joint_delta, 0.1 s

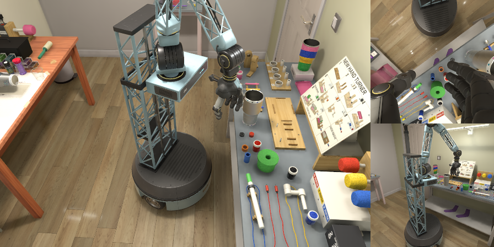R joints 52 4 31 135 -2 42 -93, 441 -148 274, 0 2 -100, 28 96 2, 73, tips 0 -52 176, 30 44 178, 0 44 178, -30 44 178. Torso joints 533. Base. Camera 743 -1064 1132, -35 62 -70, 88 47 -3

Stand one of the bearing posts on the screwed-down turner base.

R442490522528543481700494t500506499i500496499m500496499r500496499
